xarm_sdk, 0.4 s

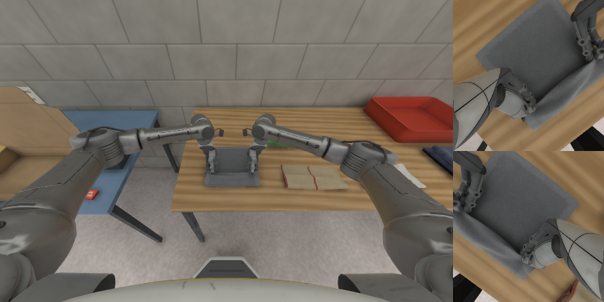R 542 -120 34, -79 6 -61, 61 13 -78, 0, tips 17 41 135, 26 54 136, 6 56 135, -11 51 131. L 542 66 32, -79 -6 -61, -61 13 78, 0, tips 17 -41 135, 24 -55 136, 6 -59 135, -11 -52 131. Base. Head 0 49. Camera 136 0 643, 66 0 -75, 0 -100 0
right.set_servo_cartesian([542.4, -120.5, 33.7, -128.1, -8.0, 91.6])
right.set_gripper_position(0)
right.move_thumb(16.9, 41.3, 135.0)
right.move_index(26.2, 53.8, 135.7)
right.move_middle(6.3, 56.2, 134.8)
right.move_ring(-11.2, 51.0, 131.3)
left.set_servo_cartesian([541.9, 66.0, 32.2, 128.0, -8.2, -92.1])
left.set_gripper_position(0)
left.move_thumb(16.8, -40.6, 134.7)
left.move_index(24.2, -54.8, 135.8)
left.move_middle(6.5, -58.8, 134.7)
left.move_ring(-11.4, -52.0, 131.3)
base.move(0.0, 0.0, 0.0)
head.move(0.1, 48.6)

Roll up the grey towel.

right.set_servo_cartesian([540.8, -120.5, 35.3, -128.8, -8.0, 91.7])
right.set_gripper_position(5)
right.move_thumb(17.0, 47.9, 130.5)
right.move_index(24.7, 57.6, 134.2)
right.move_middle(6.5, 62.7, 134.3)
right.move_ring(-11.2, 66.1, 132.2)
left.set_servo_cartesian([540.8, 66.2, 34.0, 128.8, -8.1, -92.2])
left.move_thumb(16.8, -46.6, 130.2)
left.move_index(24.0, -57.3, 133.7)
left.move_middle(6.3, -63.3, 134.2)
left.move_ring(-11.4, -63.1, 131.8)
base.move(0.1, 0.0, 0.0)
